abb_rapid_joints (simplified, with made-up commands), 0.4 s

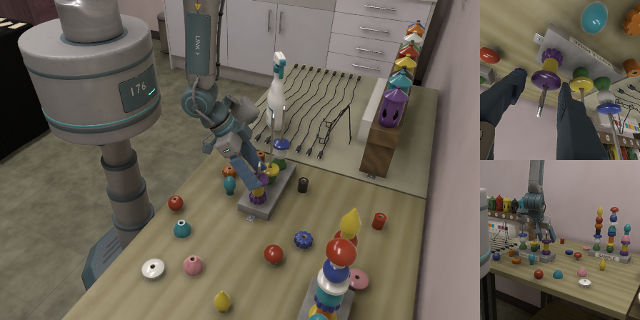R joints 11 64 122 -29 -40 1, 542 -19 122, 53 22 -82, -30 95 6, 58. Torso joints 412. Base. Camera 829 -688 731, -36 69 -62, 89 46 0
MoveAbsJ [10.9,63.5,122.1,-29.4,-40.2,0.8], v10, fine, tool0;
g_MoveTo 57.5;
Set_torso [411.8];
Set_base [0.0,0.0,0.0];

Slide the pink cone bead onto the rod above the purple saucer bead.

MoveAbsJ [20.4,60.8,127.5,-35.3,-41.1,-0.9], v200, fine, tool0;
Set_base [0.0,0.1,0.0];
